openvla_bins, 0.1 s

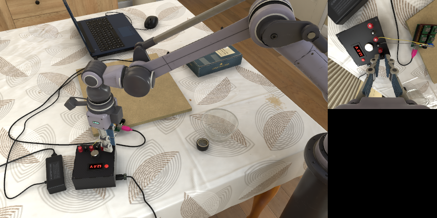R -151 94 823, 1 73 69, 28 -66 70, 14. Camera 715, -1 -72 -69

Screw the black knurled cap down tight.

128 127 129 128 96 98 58
